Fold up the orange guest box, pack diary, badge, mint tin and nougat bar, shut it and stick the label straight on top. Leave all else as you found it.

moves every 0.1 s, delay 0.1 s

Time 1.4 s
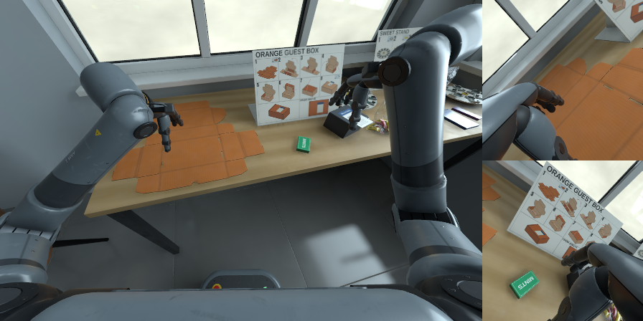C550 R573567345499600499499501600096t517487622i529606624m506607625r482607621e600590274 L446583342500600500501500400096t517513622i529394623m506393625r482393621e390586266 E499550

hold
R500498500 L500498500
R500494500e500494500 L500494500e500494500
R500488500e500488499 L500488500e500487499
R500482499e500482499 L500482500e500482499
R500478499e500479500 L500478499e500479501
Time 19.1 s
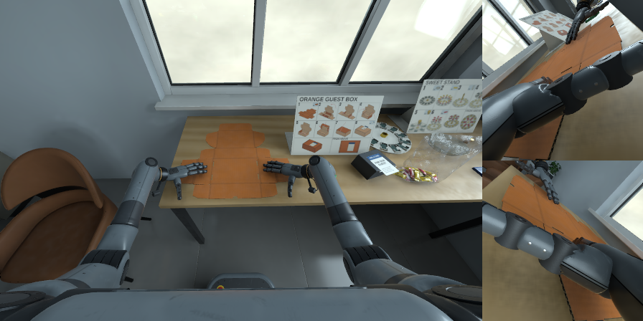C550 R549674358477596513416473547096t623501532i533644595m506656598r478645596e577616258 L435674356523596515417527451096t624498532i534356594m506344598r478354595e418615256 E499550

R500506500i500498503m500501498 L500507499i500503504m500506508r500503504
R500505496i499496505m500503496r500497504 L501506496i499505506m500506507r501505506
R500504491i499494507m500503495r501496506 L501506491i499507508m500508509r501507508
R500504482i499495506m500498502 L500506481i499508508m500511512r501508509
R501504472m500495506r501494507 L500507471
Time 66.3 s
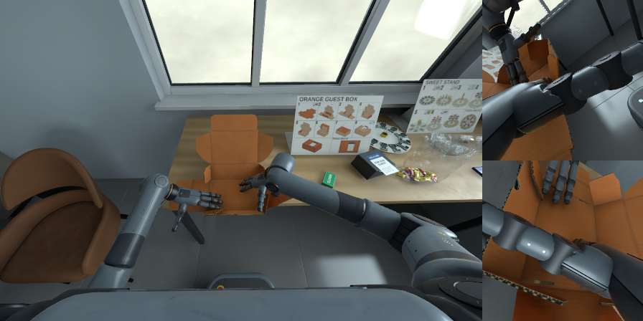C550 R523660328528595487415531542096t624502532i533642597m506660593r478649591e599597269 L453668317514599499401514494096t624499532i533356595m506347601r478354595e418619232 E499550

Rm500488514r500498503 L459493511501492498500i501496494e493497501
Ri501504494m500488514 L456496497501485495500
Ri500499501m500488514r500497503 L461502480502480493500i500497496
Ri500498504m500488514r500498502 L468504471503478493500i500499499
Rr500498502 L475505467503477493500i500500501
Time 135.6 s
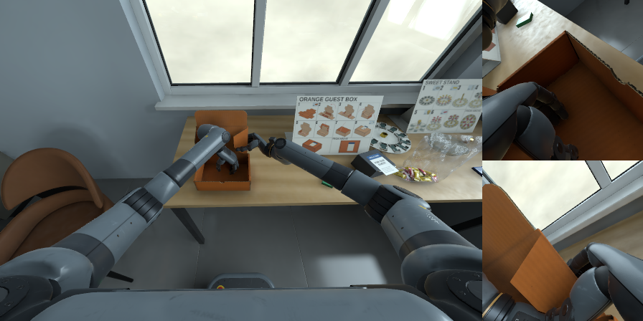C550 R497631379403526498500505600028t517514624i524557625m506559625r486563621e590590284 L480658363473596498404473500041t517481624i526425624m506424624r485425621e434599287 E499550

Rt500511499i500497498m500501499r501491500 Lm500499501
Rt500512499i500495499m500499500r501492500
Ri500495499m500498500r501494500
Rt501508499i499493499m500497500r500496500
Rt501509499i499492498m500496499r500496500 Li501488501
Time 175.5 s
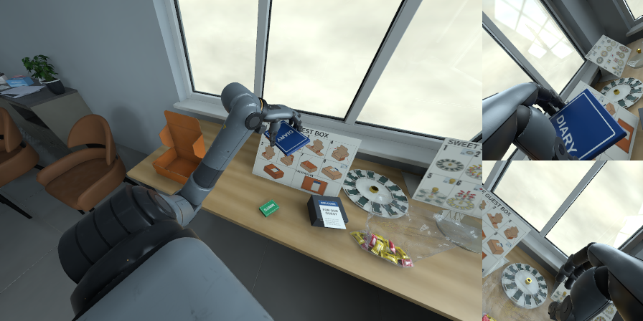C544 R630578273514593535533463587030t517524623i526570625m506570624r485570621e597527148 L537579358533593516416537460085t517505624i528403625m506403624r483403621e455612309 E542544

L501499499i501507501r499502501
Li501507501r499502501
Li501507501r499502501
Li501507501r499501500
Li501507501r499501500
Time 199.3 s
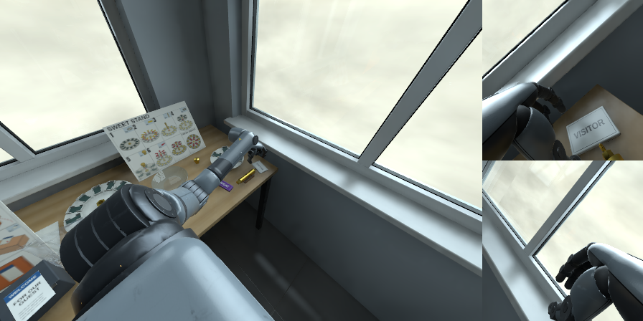C544 R630578273514593535533463587030t517524623i526570625m506570624r485570621e597527148 L523654408504600502420504440044t517495621i527413622m506456575r487460566e461608315 E542544

L506519502
L504515501
L501510501
hold
L500500500
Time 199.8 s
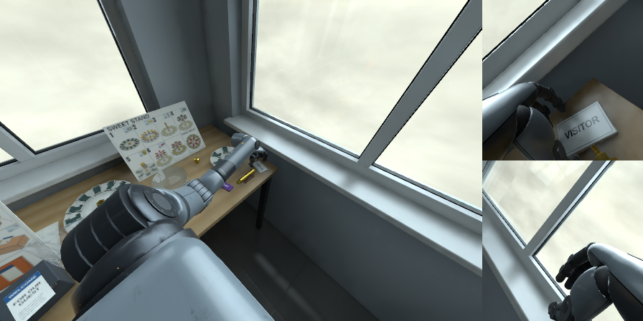C544 R630578273514593535533463587030t517524623i526570625m506570624r485570621e597527148 L524661409504600502420504440044t517495621i527413622m506456575r487460566e464608316 E542544

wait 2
L500501500
L500503500
L500504500
L500504500
L500504500
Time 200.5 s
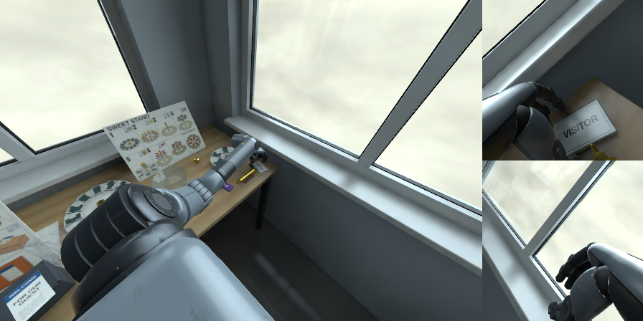C544 R630578273514593535533463587030t517524623i526570625m506570624r485570621e597527148 L524663409504600502420504440044t517495621i527413622m506456575r487460566e464608316 E542544

L500500500
hold
hold
hold
hold
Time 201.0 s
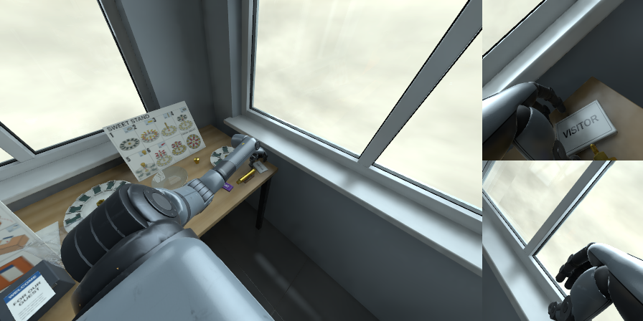C544 R630578273514593535533463587030t517524623i526570625m506570624r485570621e597527148 L524663409504600502420504440044t517495621i527413622m506456575r487460566e464608316 E542544

hold
L500501500t500495493i500505493
L500503500
L500504500t500496493i500504493
L501504500t500496493i500504493
L500504500t500495494i500505494
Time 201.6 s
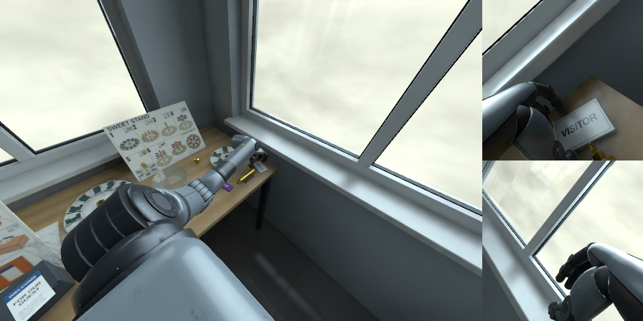C544 R630578273514593535533463587030t517524623i526570625m506570624r485570621e597527148 L524664409504600502420504440035t517489612i527419613m506456575r487460566e465608316 E542544

L500504500t500495495i500505496
Lt500495498i500505499
L500501500t500498500i500502500
Lt500497501i500505499m500500498r500500499
Lt501496500m500500497r500500497
Lt501495500i500506498
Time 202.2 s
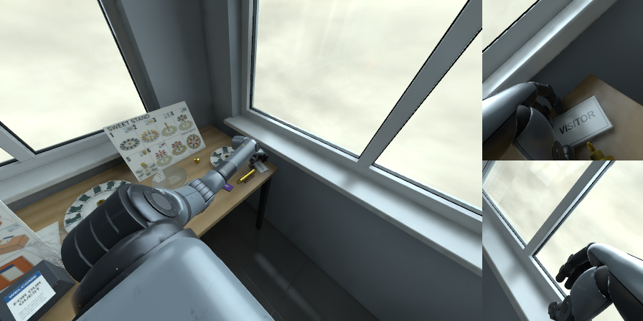C544 R630578273514593535533463587030t517524623i526570625m506570624r485570621e597527148 L525665409504600502420504440030t517485609i527422610m506456574r487460565e465608316 E542544

Lt501494500m500500497r500500497
Li500507498m500500497r500500497
L499503500t501493499m500500497
Lt501492499i500508497m500500497r500500497
Li500509497m500500497r500500497
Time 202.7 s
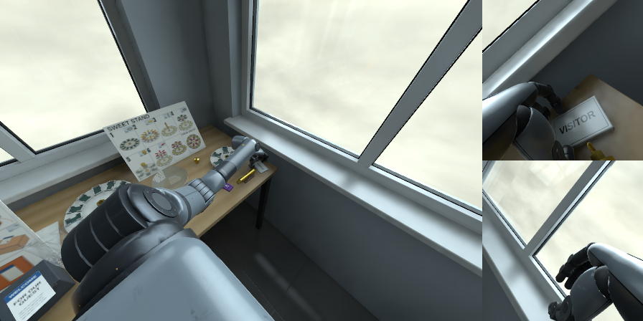C544 R630578273514593535533463587030t517524623i526570625m506570624r485570621e597527148 L525665410504600502420504440030t517485608i527422609m506456569r487460560e465608316 E542544

Lm500500497
Lm500500497r500499498
Lm500500497r500499498
L500500500
hold
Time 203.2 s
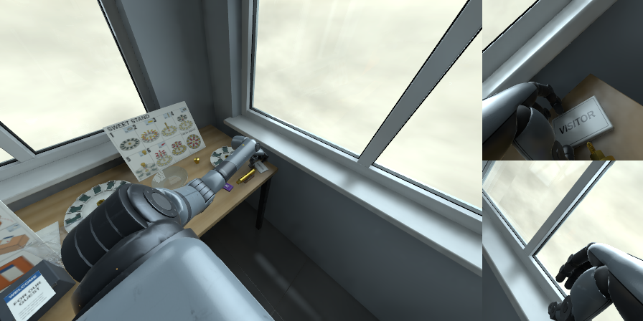C544 R630578273514593535533463587030t517524623i526570625m506570624r485570621e597527148 L525665409504600502420504440030t517485609i527422609m506456565r487459557e465608316 E542544

L500499500m500499499r500499499
L500496500
L501492501
L501489501
L500488501
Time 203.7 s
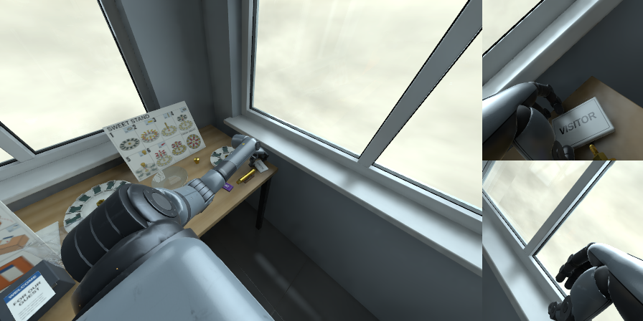C544 R630578273514593535533463587030t517524623i526570625m506570624r485570621e597527148 L525662409504600502420504440030t517486609i527422609m506455564r486458556e465608316 E542544

L499485500
L499482499
L498480498
L497481497
L498489498
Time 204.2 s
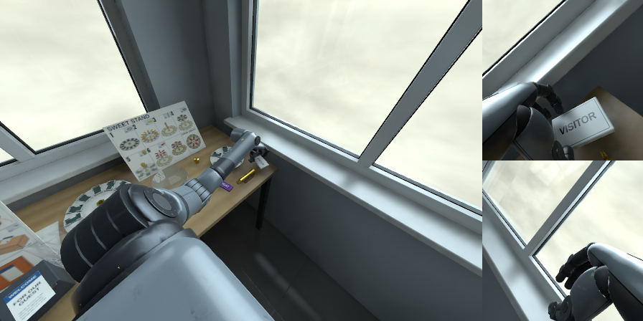C544 R630578273514593535533463587030t517524623i526570625m506570624r485570621e597527148 L524652409504600502420504440030t517486609i527423609m506455564r486458556e462608316 E542544

L499496499
hold
hold
L499490496
L499477492
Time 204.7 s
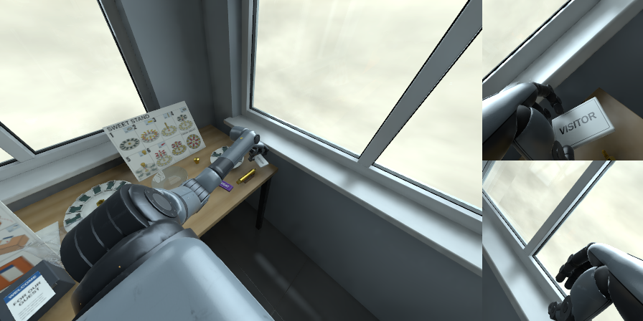C544 R630578273514593535533463587030t517524623i526570625m506570624r485570621e597527148 L523650408504600502420504440030t517486609i527423609m506455564r486458556e460608315 E542544

L498464488
L497456484
L498453480500501499500
L501453477501502498500
L505456474502503496500
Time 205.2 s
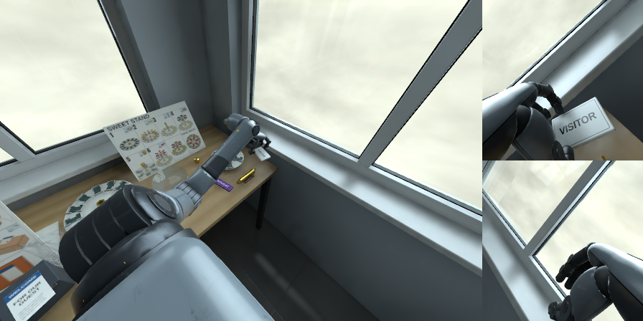C544 R630578273514593535533463587030t517524623i526570625m506570624r485570621e597527148 L523627398505600504419507441030t517486609i527423609m506455564r486458556e454609313 E542544

L508458471502503495500
L511460468503504494500
L512461467503505493500
L512461466503505493500
L512462467503505494500
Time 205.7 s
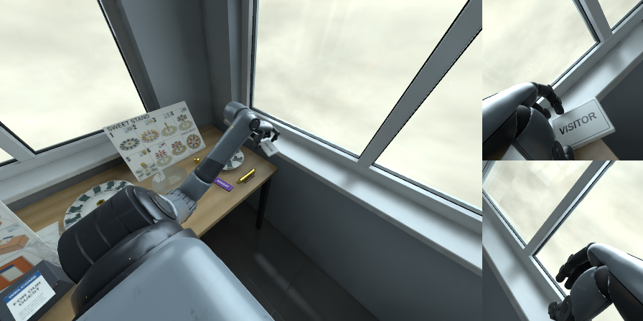C544 R630578273514593535533463587030t517524623i526570625m506570624r485570621e597527148 L529603380518598510417521449030t517486609i527423609m506455564r486458556e452612309 E542544

L513461467504505493500e506504496
L513461466504505493500
L512461467503505493500
L512462468503505493500
L510470474503504495500
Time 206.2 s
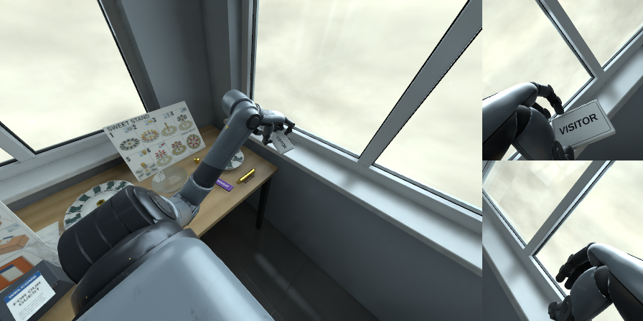C544 R630578273514593535533463587030t517524623i526570625m506570624r485570621e597527148 L536584363531594515416534457030t517486609i527423609m506455564r486458556e455613308 E542544

L507479481502503497500
L503489490
L501497497500501499500
hold
hold
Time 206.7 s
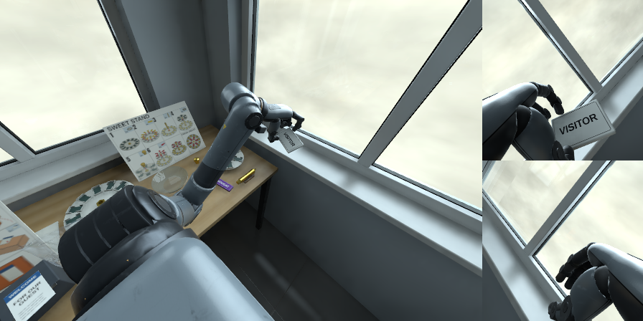C544 R630578273514593535533463587030t517524623i526570625m506570624r485570621e597527148 L538578358534593516416538461030t517486609i527423609m506455564r486458556e456613309 E542544

hold
B496500500
B488500500
B478500501
B469500501
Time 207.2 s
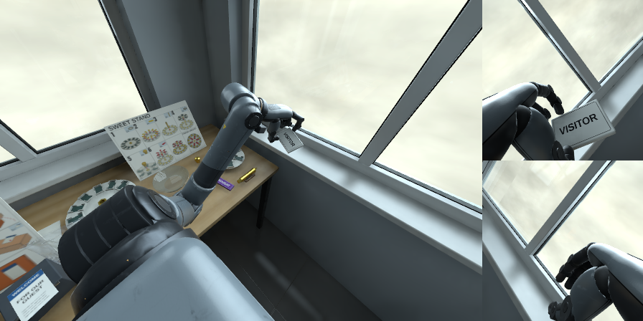C544 R630579273513593534533463587030t517524623i526570625m506570624r485570621e596526147 L537579358534593515416537461030t517486609i527423609m506455564r486458556e455612308 E542544

B462500501
B455500501
B449500501
B443500502
B438500502
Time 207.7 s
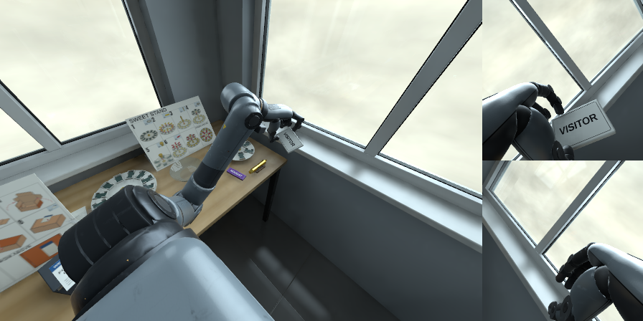C544 R630578273514593535533463587030t517524623i526570625m506570624r485570621e598526150 L537579358534593516416537461030t517486609i527423609m506455564r486458556e458613311 E542544

B434500502
B431500502
B431500502
B431500502
B432500502
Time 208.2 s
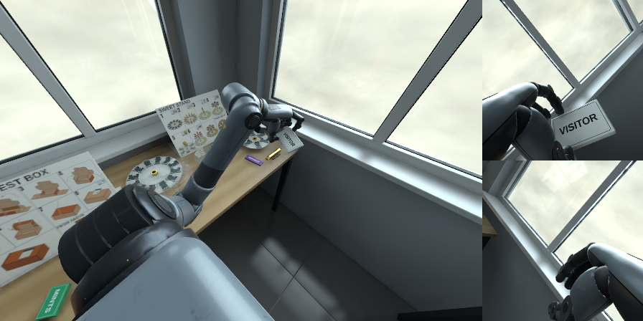C544 R630578273514593535533463587030t517524623i526570625m506570624r485570621e597527148 L538578358534593516416538461030t517486609i527423609m506455564r486458556e456613309 E542544

B434500502
B437500502
B442500502
B446500501
B452500501
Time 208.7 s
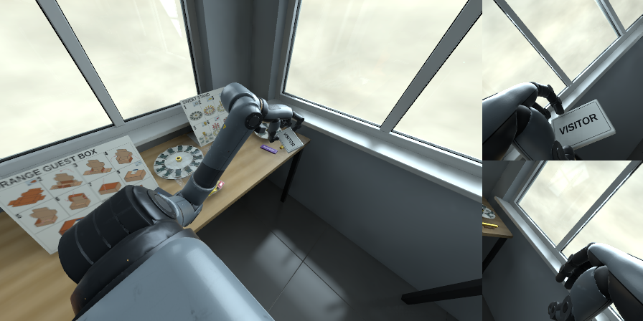C544 R630578273514593535533462587030t517524623i526570625m506570624r485570621e597527148 L538578358534593516416538461030t517486609i527423609m506455564r486458556e456613309 E542544

B460500501
B467500501
B476500501
B485500501
hold
